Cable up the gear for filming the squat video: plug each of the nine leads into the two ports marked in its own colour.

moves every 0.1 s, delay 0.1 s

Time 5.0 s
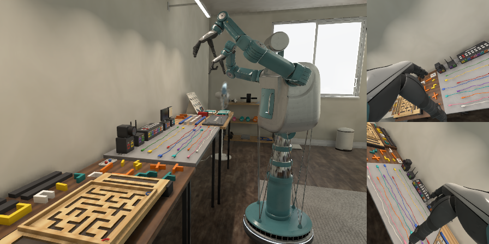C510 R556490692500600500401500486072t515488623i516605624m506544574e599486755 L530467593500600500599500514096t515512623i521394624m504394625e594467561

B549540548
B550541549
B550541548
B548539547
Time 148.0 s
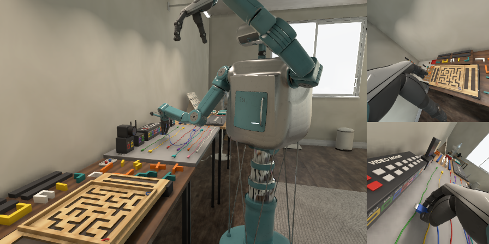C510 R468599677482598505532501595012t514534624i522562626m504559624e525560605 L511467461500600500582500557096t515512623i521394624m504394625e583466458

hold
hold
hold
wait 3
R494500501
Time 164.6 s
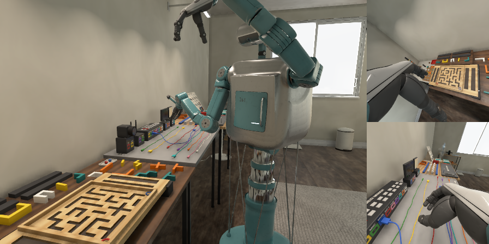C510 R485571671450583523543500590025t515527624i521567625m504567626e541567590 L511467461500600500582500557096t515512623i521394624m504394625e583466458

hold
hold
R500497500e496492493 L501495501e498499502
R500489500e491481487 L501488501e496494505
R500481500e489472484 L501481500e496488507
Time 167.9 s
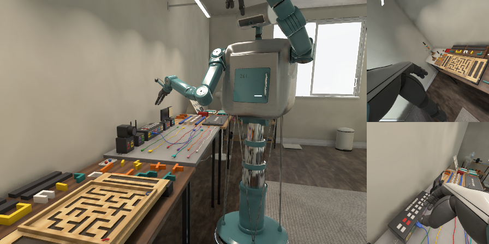C510 R455543667445584504508501600025t515527624i521567625m504567626e532525593 L554439479500600500557500582096t515512623i521394624m504394625e616444508

hold
hold
hold
hold
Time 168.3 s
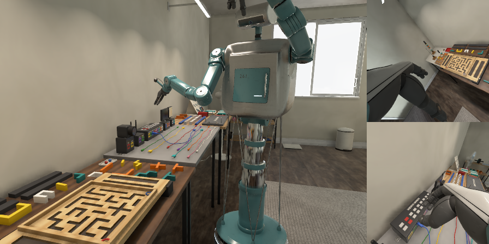C510 R456542666445584505509500600025t515527624i521567625m504567626e532525593 L554439477500600500557500582096t515512623i521394624m504394625e615444508

hold
hold
hold
hold
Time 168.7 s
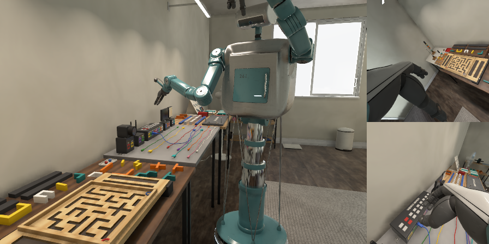C510 R456543666445584505509500600025t515527624i521567625m504567626e532525593 L554439478500600500557500582096t515512623i521394624m504394625e615444508

hold
hold
Re505509510
Re510521525
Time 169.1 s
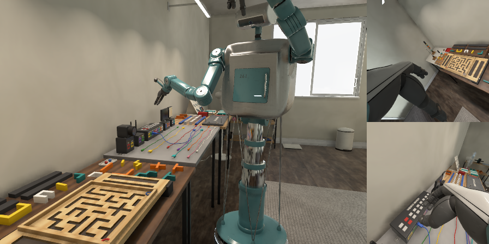C510 R456543666445584505509500600025t515527624i521567625m504567626e533527595 L554439478500600500557500582096t515512623i521394624m504394625e615444508

Re513526536
Re513525541
Re512522543
R500500499e510518545
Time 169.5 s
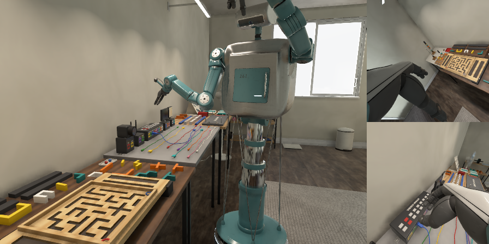C510 R456543667445584505509500600025t515527624i521567625m504567626e538537611 L554439478500600500557500582096t515512623i521394624m504394625e615444508

Re508514547
Re507510548
Re505506549
Re503503549
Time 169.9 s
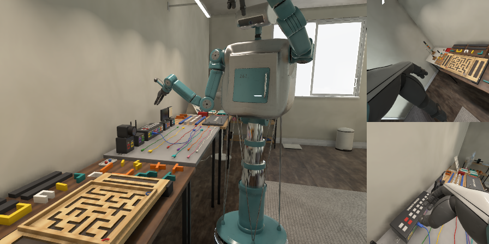C510 R456542667445584505509500600025t515527624i521567625m504567626e541542631 L554439478500600500557500582096t515512623i521394624m504394625e616444508

Re501499549
R499500500e499495548
Re498491547
R500500500e496488546
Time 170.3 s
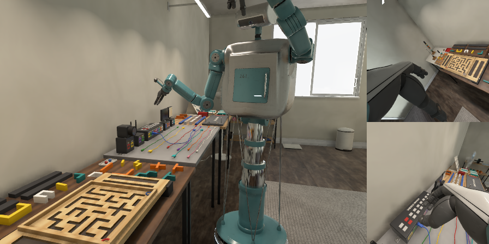C510 R456543667445583505509500600025t515527624i521567625m504567626e541540652 L554439478500600500557500582096t515512623i521394624m504394625e616444508

Re495485544
R500500499e494482541
R504502499e499487527
R509506498e507497511
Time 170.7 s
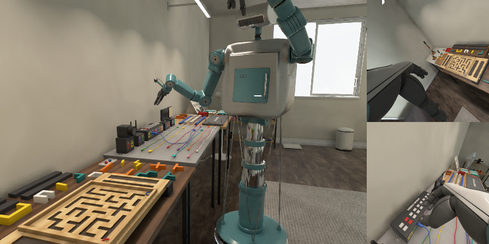C510 R457543666445583505509500600025t515527624i521567625m504567626e540534668 L553439478500600500557500582096t515512623i521394624m504394625e616444508

R516511495
R524517493
R533522491
R539526490e541505500
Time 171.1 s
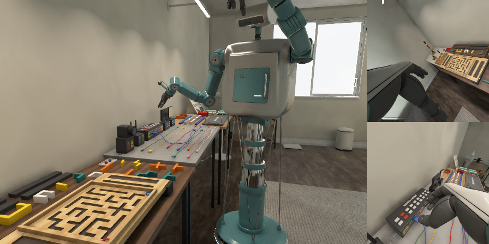C510 R466550664445583505509500600025t515527624i521567625m504567626e550536667 L554439478500600500557500582096t515512623i521394624m504394625e615444508

R537525490e539502501
R532522491e534500500
R524516493500500499500
R516510496
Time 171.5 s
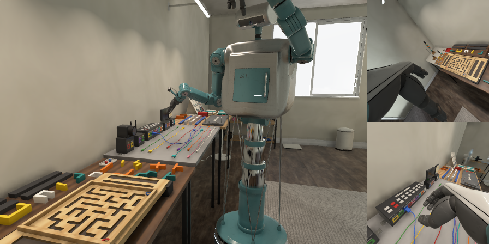C510 R480559660445584505509500600025t515527624i521567625m504567626e565536667 L554439478500600500557500582096t515512623i521394624m504394625e615444508

R508505498
R502502499
hold
hold
hold
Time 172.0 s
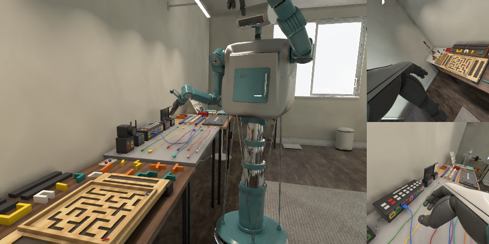C510 R482560659446584505509500600025t515527624i521567625m504567626e566536667 L554439478500600500557500582096t515512623i521394624m504394625e615444508

R499501496500498499500
R497505484499493497500
R493510464498485494500
R492513444499477491500e482505493
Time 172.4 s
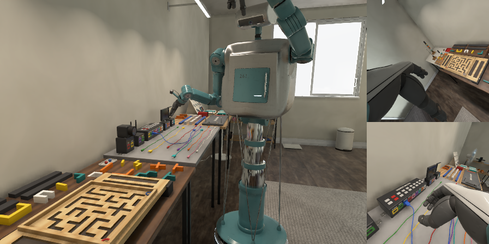C510 R481562652449586498498501600025t515527624i521567625m504567626e564537666 L554439478500600500557500582096t515512623i521394624m504394625e615444508

R493515428500469489500e475505491
R498515417501463488500e472505488
R505514413502459488500e471504486
R513512415505457489500e470502485
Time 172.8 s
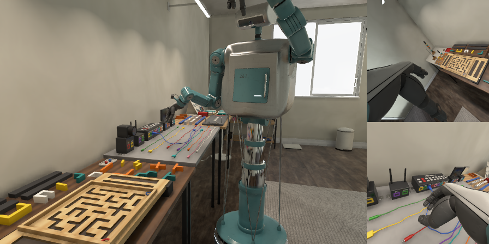C510 R481570613474594478443504582025t515527624i521567625m504567626e553539660 L554439478500600500557500582096t515512623i521394624m504394625e615444508

R519511423507457491500e471500486
R522510435508460493500e473499488
R522508449508465495500e476498490
R519507464508472497500e481497492
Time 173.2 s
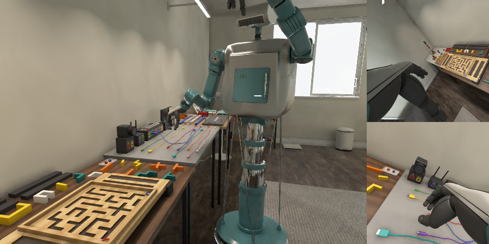C510 R490573589493598481411503546025t515527624i521567625m504567626e541539654 L554439478500600500557500582096t515512623i521394624m504394625e615444508

R513505477506481498500e487497495
R507503488503489498500e492498498
R503501496
hold
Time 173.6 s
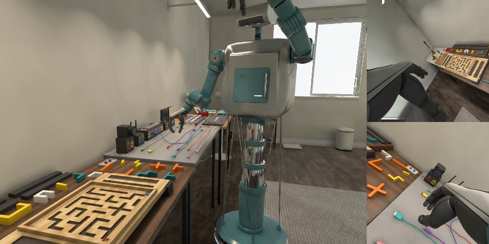C510 R494575583499599486404503528025t515527624i521567625m504567626e537538653 L554439478500600500557500582096t515512623i521394624m504394625e615444508

hold
hold
R500504500t500499500i500502500m500502500
R500510500
R500518500
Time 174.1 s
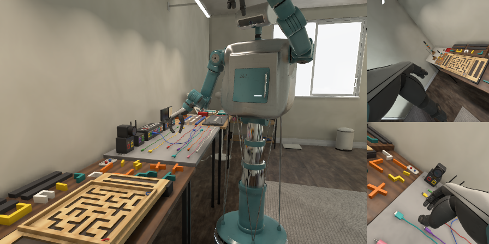C510 R494576583499599486404503528026t515526624i521567625m504567626e538539653 L554439478500600500557500582096t515512623i521394624m504394625e616444508

R500524499t500499500
R500530499
R500534500
R500533500e504501500
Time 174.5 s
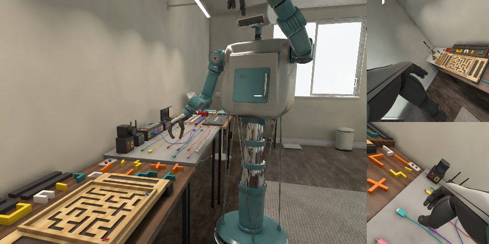C510 R494587583499599486404503528028t515525624i521568625m504568626e541539653 L554439478500600500557500582096t515512623i521394624m504394625e616444508

R500528500499500501500e502501499
R500520500
R501513500
R500506500
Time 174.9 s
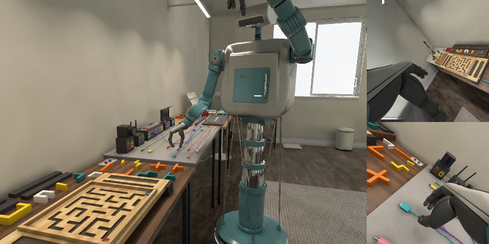C510 R494598583498599486404502528028t515525624i521568625m504568626e542540652 L554439478500600500557500582096t515512623i521394624m504394625e615444508

hold
hold
hold
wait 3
R499502497
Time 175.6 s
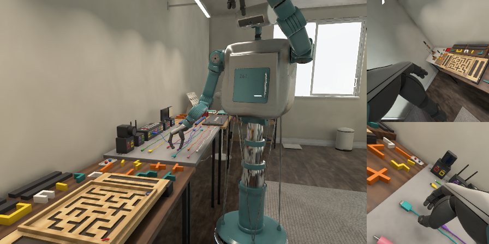C510 R494599583498599485404502528028t515525624i521568625m504568626e542540652 L554439478500600500557500582096t515512623i521394624m504394625e615444508

R498504493
R496508487
R494511483500499499500
R494513483
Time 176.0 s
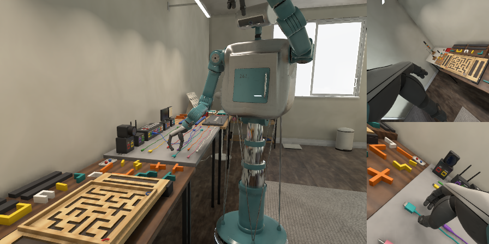C510 R492603577499599486404503528028t515525624i521568625m504568626e541541647 L554439478500600500557500582096t515512623i521394624m504394625e615444508

R495513486
R497511491
R499509495
R499507498
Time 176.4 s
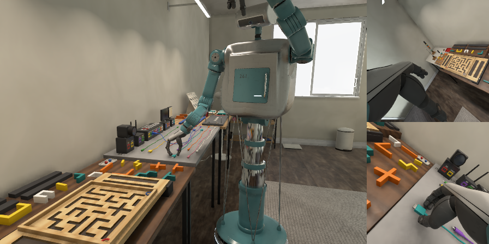C510 R491607574499599486404503528028t515525624i521568625m504568625e540541641 L554439478500600500557500582096t515512623i521394624m504394625e615444508

R500504499
R501504499
Rm500502501
hold
Rm500503502
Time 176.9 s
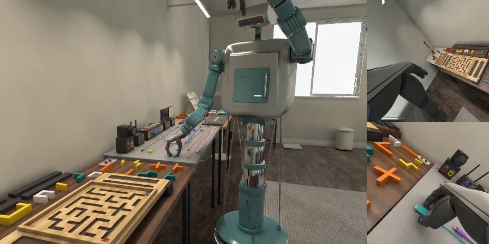C510 R490607574498599486404502528028t515525624i521568625m504567624e540541641 L554439478500600500557500582096t515512623i521394624m504394625e615444508

Rt500503500i500497500m500500502
Rt500505500i500495500m500498501
Ri500495500m500497501
Rt500504500i500494500m500497501
Rt500504500i500494500m500497501
Rt500504500i500494500m500497501
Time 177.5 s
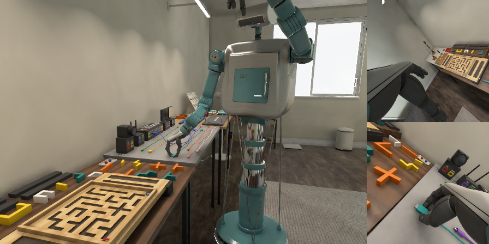C510 R490607574498599486404502528018t515530624i521562626m504564624e540541640 L554439478500600500557500582096t515512623i521394624m504394625e615444508

Rt500499500i500500499m500497501
Rm500497501
Rm500496500
Rm500496501
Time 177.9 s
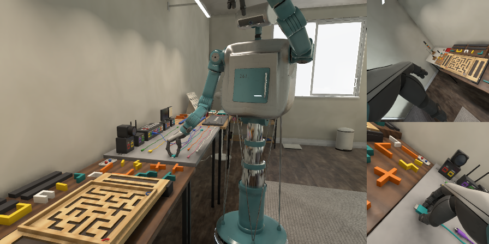C510 R490607574498599486404502527017t515529625i521562625m504561625e540541640 L554439478500600500557500582096t515512623i521394624m504394625e615444508

Ri500501500m500499501
Rt501511497i499496499m501500500
Rt502520494i499490497m500498498
Rt502525491i499486495m500494497
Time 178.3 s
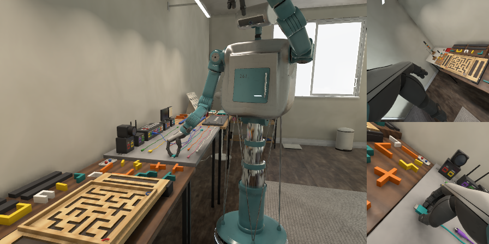C510 R490607574498599486404502527014t515531624i521561625m505560624e540541640 L554439478500600500557500582096t515512623i521394624m504394625e615444508

Rt502521493
Ri499486495
hold
R501502501
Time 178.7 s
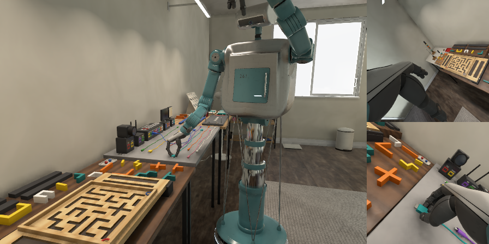C510 R490607573498599486404503527012t515533624i521561625m504560624e540541640 L554439478500600500557500582096t515512623i521394624m504394625e615444508

R501500501
R502496501
R501491501
R500486500t502513496i500489497m500495499
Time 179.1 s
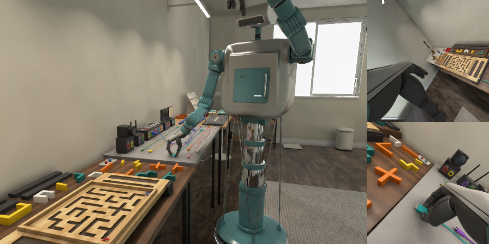C510 R491606574499599486404503528011t514534624i521562625m504558624e540541641 L554439478500600500557500582096t515512623i521394624m504394625e615444508

R500483500i500489496m500498499
R500485500e495498503
R500490500
R499495500
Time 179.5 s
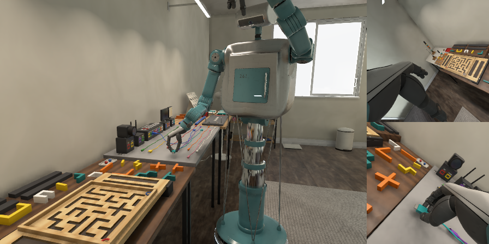C510 R490600574499599485404503528012t514534624i521562625m504559624e539541643 L554439478500600500557500582096t515512623i521394624m504394625e615444508

hold
R500500500
hold
R500500501
R500495504500502500500
R500490510499505501500
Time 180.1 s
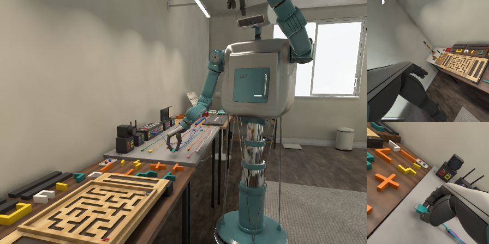C510 R490599574499599485404503528012t514534624i521562625m504559624e539541643 L554439478500600500557500582096t515512623i521394624m504394625e616444508

R500481518497508501500
R499473527496512502500
R499468534495515503500t503514495i499488496
R499468538495517503500t503516494i499487495m501496499
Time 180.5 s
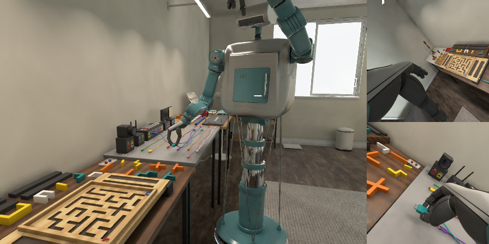C510 R490590583494598481409503541012t514534624i521562625m504559624e543540652 L554439478500600500557500582096t515512623i521394624m504394625e616444508

R499472540496518503500t503518494i499485495e511496523
R499477540497519503500t504519493i499484494m500495498e511496520
R499481540497519503500t504520493m500494498
R499483539498519502500
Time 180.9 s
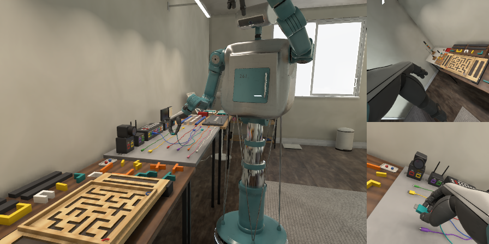C510 R489578600484596478423502564011t514534624i522561625m504558624e548539661 L554439478500600500557500582096t515512623i521394624m504394625e616444508

R499485540499519502500t503522492i498485495
R498487540499519502500
R498490541499519502500e512496512
R498494542500519502500e511496511
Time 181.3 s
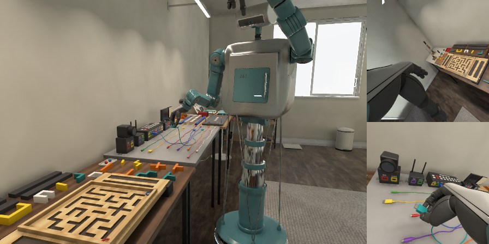C510 R488571619475595481446502584011t514534624i520562625m504558624e555537666 L554439478500600500557500582096t515512623i521394624m504394625e615444508

R498498543501519501500t503519493i500485495e512496509
R498501544501519500500t503517495i500487496m500496499e512497507
R498503545501519500500t502515495i500488496e510497506
R497504545501520500500t502516495e509498505
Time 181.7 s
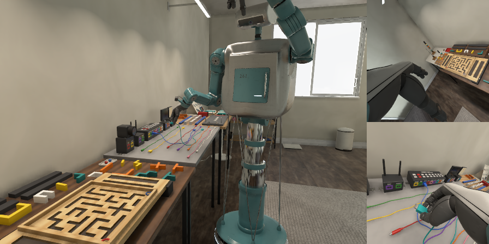C510 R487571636470595489468501595011t514534624i521562626m504558625e560536670 L554439478500600500557500582096t515512623i521394624m504394625e615444508

R497504545501519499500i499487496e507498503
R497504545501519499500e505498503
R497506545501518499500e503498503
R497508545501517499500t503518494i499487495m501495498e502498503
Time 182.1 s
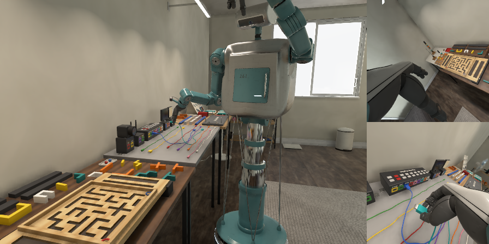C510 R486573656469595498496501600011t514534624i521562626m504558625e562535671 L554439478500600500557500582096t515512623i521394624m504394625e616444508

R497511545501515498500t503517495i499487496e500498504
R497514546501513497500t503518494i499487495e498497505
R496518546500511496500t503520493i499485495m500494498e496497506
R496521545500509496500t503523492i499483494m500493497e494496507
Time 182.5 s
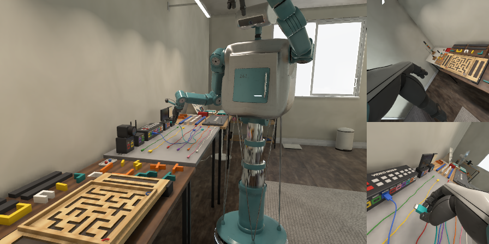C510 R485578675473596505518500598011t514534624i521561626m504558625e561533673 L554439478500600500557500582096t515512623i521394624m504394625e616444508

R496523545500508495500t503524491
R496522545499508495500
R495521542499507496500i498482494m500492497
R495521539499507496500
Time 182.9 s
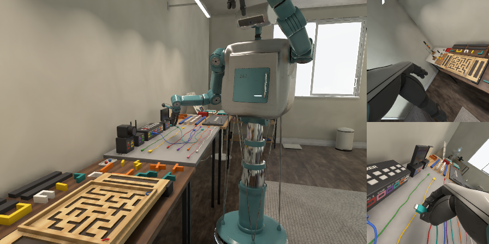C510 R483589697482598506531500595010t514534624i522561626m504558625e556532676 L554439478500600500557500582096t515512623i521394624m504394625e616444508

R492519531500505497500
R489516523500504498500
R489513514
R489510507
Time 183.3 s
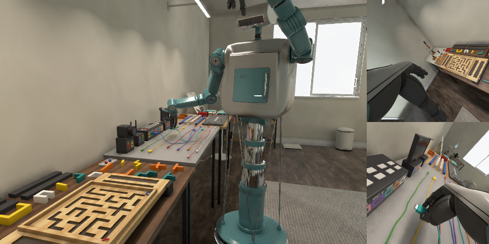C510 R480596707486599506537499593010t514534624i521561626m503557625e548531675 L554439478500600500557500582096t515512623i521394624m504394625e616444508

R491506503t503522492i499483494m501493497
R494503501t503518494i499486495m501494497
hold
hold
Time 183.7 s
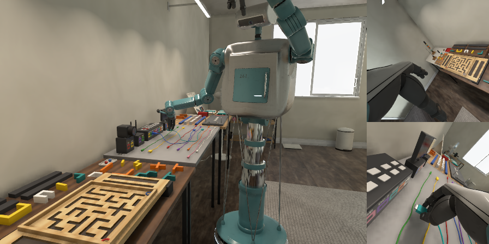C510 R477598708486599507537499593011t514534624i521561626m504557625e545531675 L554439478500600500557500582096t515512623i521394624m504394625e616444508

R500500500
hold
hold
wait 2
R495500502
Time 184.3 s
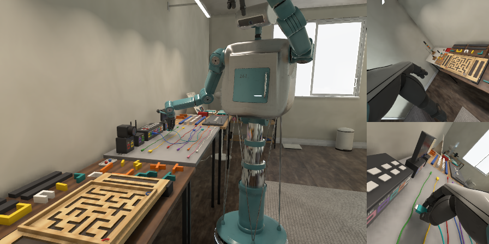C510 R477598709486599507537499593011t514533624i521561626m504557625e545531675 L554439478500600500557500582096t515512623i521394624m504394625e616444508

R488500504
R481501505501500500500
R477501506
R477500507501500499500
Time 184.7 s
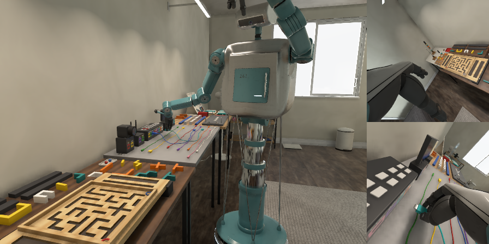C510 R470599710486599508536498593011t514533624i521561626m504557625e536529673 L554439478500600500557500582096t515512623i521394624m504394625e616444508

R480499507
R485499505
R490499503
R493500501
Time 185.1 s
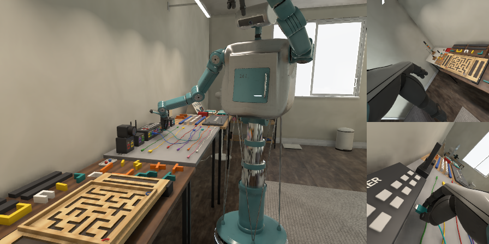C510 R463598713487599508537497593011t514533624i521561626m504557625e528526671 L554439478500600500557500582096t515512623i521394624m504394625e616444508

R495500501
R496500501
R496500501t503520494i499485495
Rt504522492i499484494m501493497
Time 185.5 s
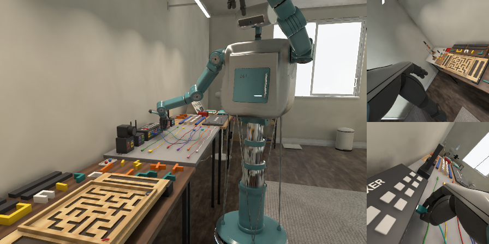C510 R462599713487599508537497593011t513534624i521561626m504557625e526526671 L554439478500600500557500582096t515512623i521394624m504394625e616444508

R497499500t504524491i499482493
Rt504525490m501492496
hold
hold
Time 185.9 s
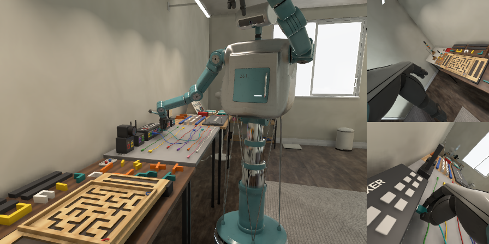C510 R462599713487599508537497593010t513534624i521561626m504558625e526526671 L554439478500600500557500582096t515512623i521394624m504394625e616444508

R496499499501501501500
R495498498501503501500
R494498498500503501500
R492498498500503501500
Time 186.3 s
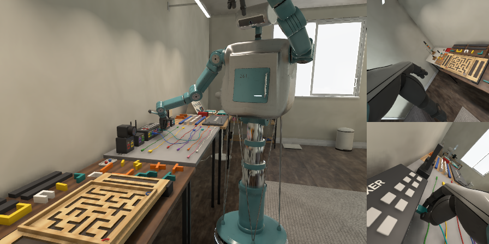C510 R462599713488599509540497592010t513534624i521561626m504558625e524525670 L554439478500600500557500582096t515512623i521394624m504394625e615444508

R491497499500502501500
R491497499500501501500
R491498499500501502500
R492498499500500502500
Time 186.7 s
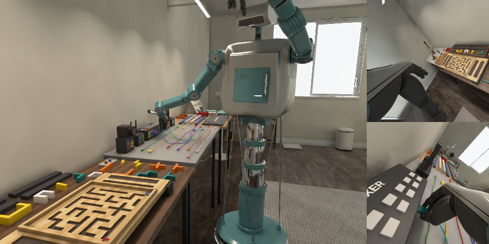C510 R461599712489599509543496590010t513535624i521562626m504558625e521524668 L554439478500600500557500582096t515512623i521394624m504394625e616444508

hold
hold
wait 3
R491497500499499503500
R490497500498499503500
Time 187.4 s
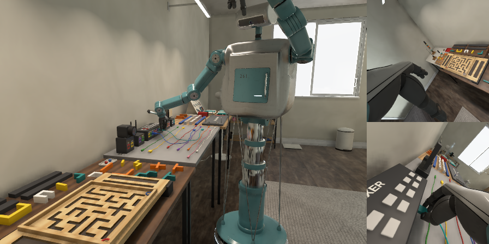C510 R461599712489599509543497590010t513535624i521562626m504558625e521524668 L554439478500600500557500582096t515512623i521394624m504394625e616444508

R488497500
R487497501
R486497501
R485497501501499502500
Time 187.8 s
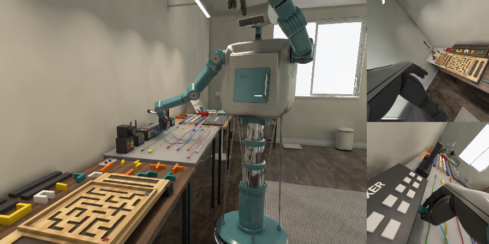C510 R461599713489599508544498590010t511535624i521562626m504559625e520523668 L554439478500600500557500582096t515512623i521394624m504394625e616444508

hold
hold
hold
R489497499500498503500
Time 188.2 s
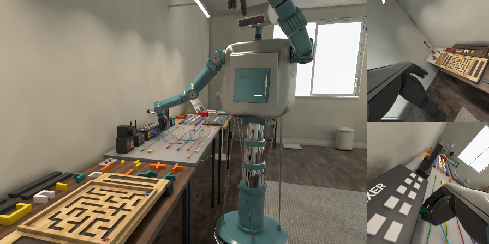C510 R460599713489599509544497590010t511535624i521562626m504560626e518522667 L554439478500600500557500582096t515512623i521394624m504394625e615444508

hold
hold
hold
R494499499t506521492i499483493m501491496
